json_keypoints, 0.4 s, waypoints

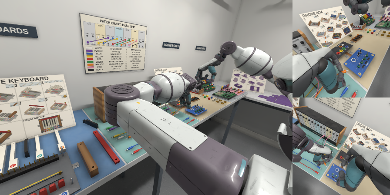R 628 -444 242, -24 15 -96, 97 10 -23, 8, tips 24 38 133, 26 79 135, 8 54 93. L 666 -338 66, -23 -27 -94, -88 47 7, 0, tips 24 -42 133, 28 -65 136, 9 -55 81. Base. Camera 226 441 450, 70 -62 -36, -64 -76 7
{"right": {"points": [657.3, -461.9, 356.6, 615.0, -445.1, 244.6, 641.9, -442.2, 238.4], "thumb": [23.9, 38.1, 133.1], "index": [26.1, 78.6, 135.1], "middle": [8.3, 53.9, 92.6]}, "left": {"points": [693.4, -305.5, 178.4, 657.6, -333.5, 66.9, 675.2, -342.9, 65.4], "thumb": [24.4, -41.6, 133.3], "index": [28.1, -64.8, 135.9], "middle": [8.7, -54.5, 81.5]}, "base": [0.0, 0.0, 0.000]}

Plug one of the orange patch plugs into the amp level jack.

{"right": {"points": [657.4, -461.5, 357.0, 615.2, -444.7, 245.0, 642.1, -441.8, 238.8], "thumb": [23.4, 37.5, 133.1], "index": [26.3, 79.0, 134.8], "middle": [8.0, 54.5, 92.2]}, "left": {"points": [658.3, -271.4, 219.7, 631.0, -311.3, 109.4, 651.0, -312.5, 106.7], "thumb": [25.5, -50.8, 129.4], "index": [29.9, -55.7, 129.9], "middle": [8.7, -55.5, 79.5]}, "base": [0.0, -0.1, 0.000]}
